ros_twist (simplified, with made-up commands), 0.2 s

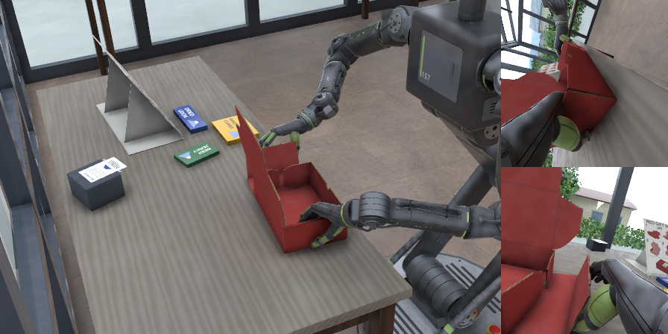R 465 -213 41, 49 38 -79, 87 -28 40, 79, tips 12 0 124, 20 94 125, 4 94 125, -13 95 122, -28 96 107. L 521 130 19, 52 -17 -84, 9 99 -14, 5, tips 11 -35 123, 20 -55 123, 3 -56 126, -12 -60 121, -28 -61 109. Base. Camera 1036 1166 975, -28 -80 -54, -93 37 -7

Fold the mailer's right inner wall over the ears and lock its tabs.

right_twist: {linear: {x: 0.008, y: 0.072, z: 0.117}, angular: {x: -0.61, y: -0.16, z: 0.20}}
right_gripper: {position: 0.079}
right_thumb: {thumb_x: 0.000, thumb_y: 0.000, thumb_z: 0.000}
right_index: {index_x: 0.000, index_y: 0.000, index_z: 0.000}
right_middle: {middle_x: 0.000, middle_y: 0.000, middle_z: 0.000}
right_ring: {ring_x: 0.000, ring_y: 0.000, ring_z: 0.000}
right_little: {little_x: 0.000, little_y: 0.000, little_z: 0.000}
left_twist: {linear: {x: 0.000, y: 0.000, z: 0.000}, angular: {x: 0.00, y: 0.00, z: 0.00}}
left_gripper: {position: 0.000}
left_thumb: {thumb_x: 0.000, thumb_y: 0.000, thumb_z: 0.000}
left_index: {index_x: 0.000, index_y: 0.000, index_z: 0.000}
left_middle: {middle_x: 0.000, middle_y: 0.000, middle_z: 0.000}
left_ring: {ring_x: 0.000, ring_y: 0.000, ring_z: 0.000}
left_little: {little_x: 0.000, little_y: 0.000, little_z: 0.000}
cmd_vel: {linear: {x: 0.000, y: 0.000}, angular: {z: 0.00}}
